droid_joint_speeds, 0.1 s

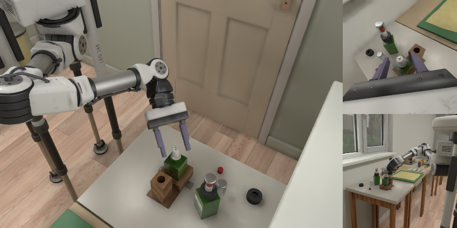R joints 49 105 -96 139 -133 98 116, 706 36 141, 74 -33 -59, -41 -91 -1, 57. Torso joints 593. Base. Camera 1055 -293 780, -51 47 -72, 68 73 -1

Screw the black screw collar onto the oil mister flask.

[-0.09, 0.28, 0.19, -0.32, 0.59, -0.27, -1.05, 0.45, 0.000, 0.000, 0.000, 0.00]
